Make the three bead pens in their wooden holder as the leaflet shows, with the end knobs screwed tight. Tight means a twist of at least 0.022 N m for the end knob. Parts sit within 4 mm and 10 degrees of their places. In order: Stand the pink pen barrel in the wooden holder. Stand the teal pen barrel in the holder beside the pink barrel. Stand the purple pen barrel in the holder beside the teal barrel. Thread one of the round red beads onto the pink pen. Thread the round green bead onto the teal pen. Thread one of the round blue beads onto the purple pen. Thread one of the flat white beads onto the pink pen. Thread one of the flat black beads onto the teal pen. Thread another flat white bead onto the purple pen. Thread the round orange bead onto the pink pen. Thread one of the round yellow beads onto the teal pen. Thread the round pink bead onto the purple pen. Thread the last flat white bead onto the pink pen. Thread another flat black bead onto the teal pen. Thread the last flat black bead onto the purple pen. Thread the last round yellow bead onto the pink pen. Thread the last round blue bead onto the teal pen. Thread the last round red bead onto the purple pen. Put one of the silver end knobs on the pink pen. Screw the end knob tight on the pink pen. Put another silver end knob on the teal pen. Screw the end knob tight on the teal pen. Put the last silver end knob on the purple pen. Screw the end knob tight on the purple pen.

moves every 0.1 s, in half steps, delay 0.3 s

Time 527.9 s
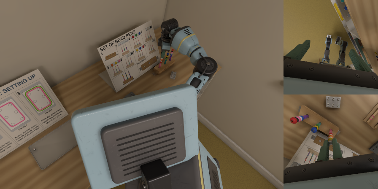C556 R549704458500600500478500402012e588657392 L468678234500600500505500600110e468641159

R500498500500602500500
R500500500500604500500e499488497
R500500500500604500500
R500500500500602500500
R500500500500602500500e497486497
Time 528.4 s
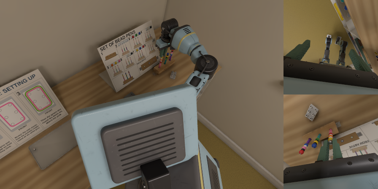C556 R549704458500600500407500464012e588653391 L468678233500600500505500600110e468641159

R500500500499602502500
R500500500499602502500
R500498500498604499500e492482499
R498498499498604499500
R497498501500604500500
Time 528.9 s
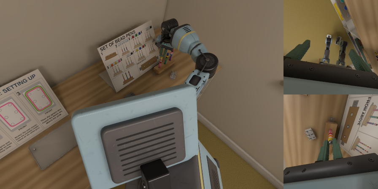C556 R549704458500600500418500557012e587648390 L468678234500600500505500600110e468641159

R500498500500602500500e493482496
R500498500500602500500
R500500500499604502500
R500500500500604500500e489478496
R500500500500596500500
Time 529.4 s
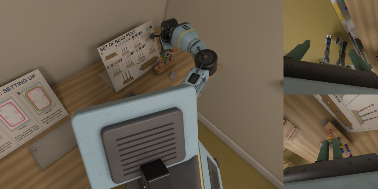C556 R549704458500600500491500600012e585644389 L468679233500600500505500600110e468641159

R500500500500560500500
hold
hold
hold
R500500500500472500500
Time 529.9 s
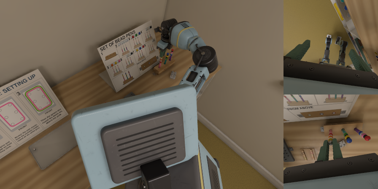C556 R549704458500600500562500579012e582639388 L468678233500600500505500600110e468641159

R500500500500446500510
R500500500500460500500
hold
hold
R500500500500492500500e506508502
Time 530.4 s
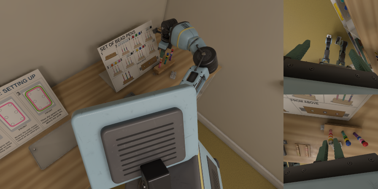C556 R549704458500600500540500592022e582640388 L468678234500600500505500600110e468641159

R500500500500454500500e509518503
R500500500500414500500
R500500500500394500500
R500500500500390500500e511526504
R500502500502390501500
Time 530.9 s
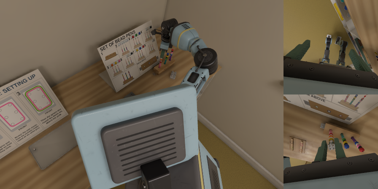C556 R549704458500600500517500599022e584642389 L468679233500600500505500600110e468641159

R500502500502390501500
R502500501501392498500e507520504
R500500500501392498500
R500500500500390500500
R500500500502398501500e506520502
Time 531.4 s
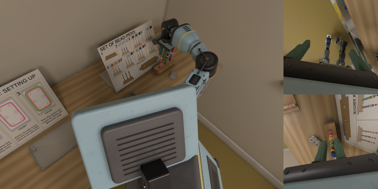C556 R549704458500600500418500557022e587649390 L468678233500600500505500600110e468641159

R500500500502436501500
hold
hold
R500500500500500500500
hold
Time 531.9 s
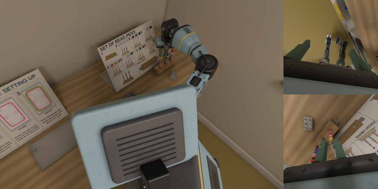C556 R549704458500600500400500490022e588653390 L468678233500600500505500600110e468641159

hold
R498478499
R494460494500496500500
R468472470500486500500
R438494447500474500500
R423508436500468500500e505502497
R421512433500468500500e501508503
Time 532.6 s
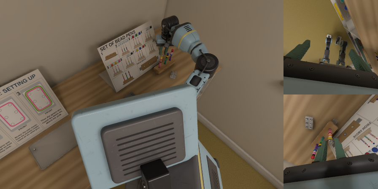C556 R546699455500600500401500485022e587650390 L468678234500600500505500600110e468641159

R421514433500468500500e496506507
R419516432500468500500e487504513
R420516431498468499500e482506517
R419516433497466501500
R421516433499466502500
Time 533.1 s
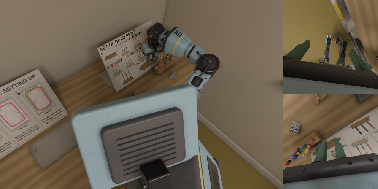C556 R527702439500600501409500459022e588650390 L468678234500600500505500600110e468641159

R421516433500468500500
R421514433500468500500e456514531
R419514433500466500500e448520535
R419516433500468500500e441524537
R421516433499468502500
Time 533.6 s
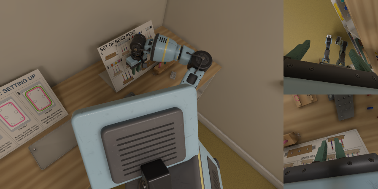C556 R505706420500600500426500433022e581652395 L468678233500600500505500600110e468641159

R421516433497468501500
R420516431498466499500
R420516431500466500500
R419516433500468500500
R421516433500468500500
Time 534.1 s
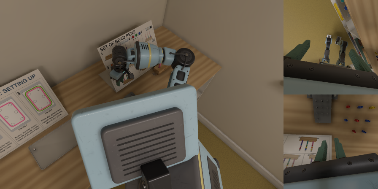C556 R484710401500600500450500413022e564658405 L468678233500600500505500600110e468641159

R421516433500468500500
R421516433499468502500
R419516433499468502500e391558486
R420516431500466500500e388552475
R422514431502466501500e391546465
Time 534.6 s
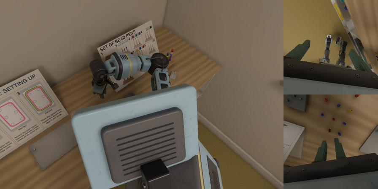C556 R462715382500600500480500402022e535674411 L468678234500600500505500600110e468641159

R422516431500468500500e403524463
R421516433500468500500e410500461
R421516433499468502500e417486459
R421516433499468502500e421492454
R419514433499468502500e419500445
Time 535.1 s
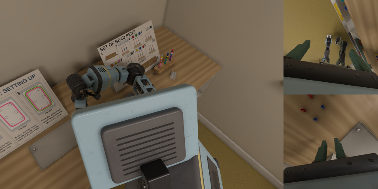C556 R440719363501600500511500401022e506687403 L468678234500600500505500600110e468641159

R420516431500466500500e421492439
R421516433499466502500e428488438
R421514433499468502500
R421516433499468502500
R419516433499468502500
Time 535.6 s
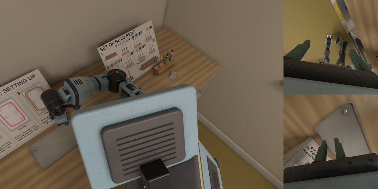C556 R417724343501600500545500410022e479684386 L468678233500600500505500600110e468641159

R419516433499468502500
R421516433499468502500
R428518438499470502500
R436518447499472502500
R453524463499480502500
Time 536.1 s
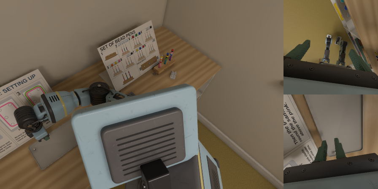C556 R397727326501600500567500426022e465683367 L468678234500600500505500600110e468641159

R472524478499488502500
R486516491499494502500
hold
hold
R499502502500500500500
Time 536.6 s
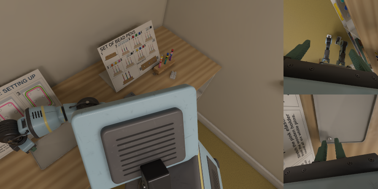C556 R384733315500600500581500441022e456682343 L468678233500600500505500600110e468641159

hold
hold
R497516501
R495532503
R497536501
R500528500
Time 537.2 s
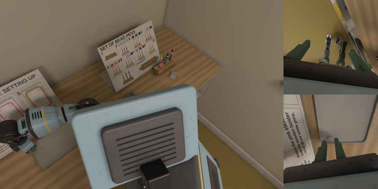C556 R384733315500600500581500441022e456682343 L468678233500600500505500600110e468641159

R499516502
hold
hold
R500500500500500500478
hold
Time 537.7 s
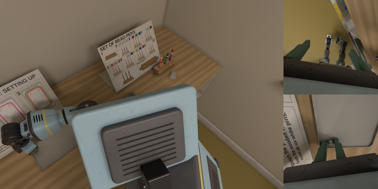C556 R384740315500600500581500441022e456685342 L468678234500600500505500600110e468641159

hold
hold
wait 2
R502476501
R507454504
R526448522500498500500
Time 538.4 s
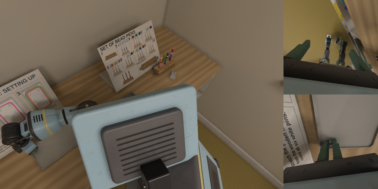C556 R383740315500600500581500441011e456685342 L468678233500600500505500600110e468641159

R549454542500496500500
R567466559500496500500
R577478564499496497500
R582486568499494497500
R582486570
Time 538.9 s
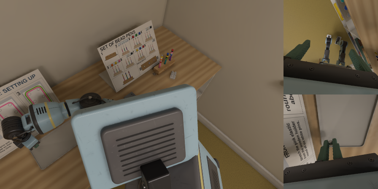C556 R391729321499600500582501443011e461682360 L468678233500600500505500600110e468641159

R582486570501496498500
R582486568501496498500
R582486570501494498500
R582486570
R582486570499496497500
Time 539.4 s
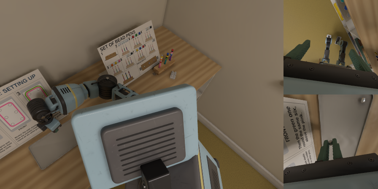C556 R413725340499600500584501446011e478683385 L468678234500600500505500600110e468641159

R582486568499494497500
R582486568
R582486570501496498500
R582486570501496498500
R582486570500496500500
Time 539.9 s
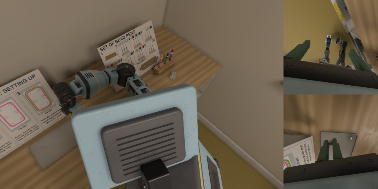C556 R435721359499600500587501450011e501681402 L468678234500600500505500600110e468641159

R582484568498494499500
R582484568
R580486569501496498500
R580486569501496498500
R581486567500496500500
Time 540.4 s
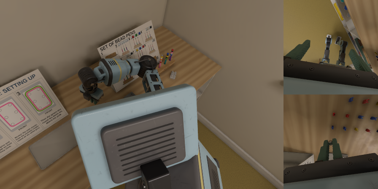C556 R457716378499600500589500454011e530675410 L468678234500600500505500600110e468641159

R581484567500494500500e601480488
R582484568e595486482
R580486569500496500500e588490477
R580486569500496500500
R581486567501496498500
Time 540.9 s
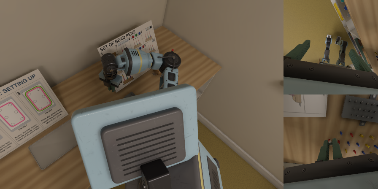C556 R477713395500600500590500457011e553670409 L468678233500600500505500600110e468641159

R582484568501496498500
R582486568500496500500
R580486569500496500500e553480467
R580484569501494498500e544480471
R581484567
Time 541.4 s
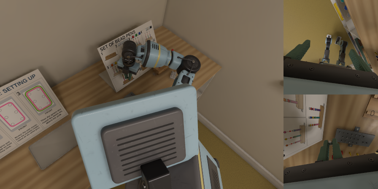C556 R499709414500600500592500461011e575667402 L468678233500600500505500600110e468641159

R581486567502496501500
R582486568502496501500
R582486568501496498500
R580486569501496498500
R578486569500494500500e505482491
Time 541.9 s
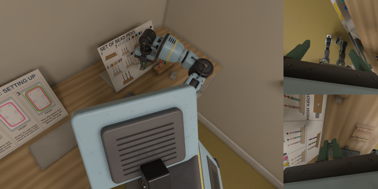C556 R524704435499600500594501465011e588663393 L468678233500600500505500600110e468641159

R581484567e496478499
R581484567503496499500
R575488566503496499500
R566494560503496499500
R548506544
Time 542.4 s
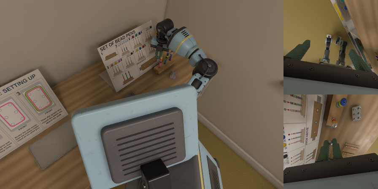C556 R546700454499600499595500469011e589659392 L468678233500600500505500600110e468641159

R529518527501498498500
R511516512
hold
R500500500
R500500500
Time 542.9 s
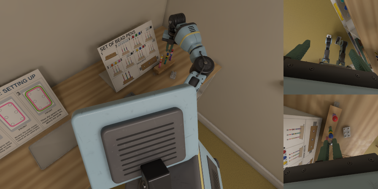C556 R560701466500600500596500472011e585659394 L468678233500600500505500600110e468641159

hold
R500504500
R500506500
R500508500
R500508500
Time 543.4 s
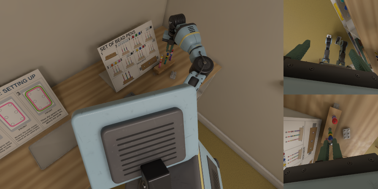C556 R560701466500600500596500472011e585659394 L468678234500600500505500600110e468641159

R500508500
R500508500
R500508500
R500506500
hold
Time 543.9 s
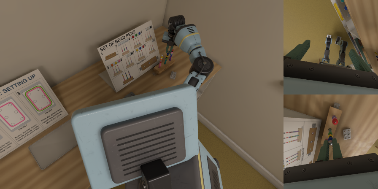C556 R560704466500600500596500472011e585660394 L468678234500600500505500600110e468641159

hold
R500498500
R500494500
R500494500
hold
hold
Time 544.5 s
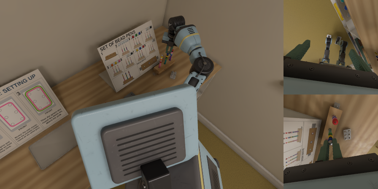C556 R560704466500600500596500472011e586660394 L468678233500600500505500600110e468641159

hold
R501504504
R498506506500506500500
R498506506500544500500e497506503
R499502502500586500500
R499500502500604500500
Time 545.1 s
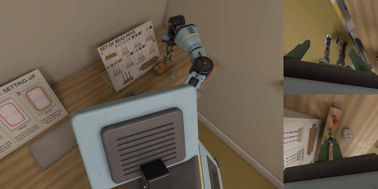C556 R560704467500600500596500472011e585660395 L468678233500600500505500600110e468641159

R500500500500606500500e501496498
R500502500500606500500
R500500500500606500500
R500500500500608500500e500496500
R500500500500608500500
